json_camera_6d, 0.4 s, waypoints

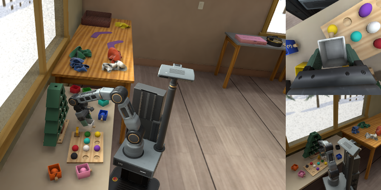R -403 193 1812, 37 85 38, -21 47 -86, 65. Base. Camera 1261, 13 -85 -51
{"arm": {"position": [-0.403, 0.193, 1.812], "rotation": [0.906, -0.238, -0.349, -0.207, 0.470, -0.858], "gripper": 0.065}, "base": [0.000, 0.000, 0.000]}

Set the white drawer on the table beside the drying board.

{"arm": {"position": [-0.427, 0.192, 1.886], "rotation": [0.924, -0.337, -0.179, 0.021, 0.514, -0.857], "gripper": 0.061}, "base": [0.000, 0.000, 0.000]}
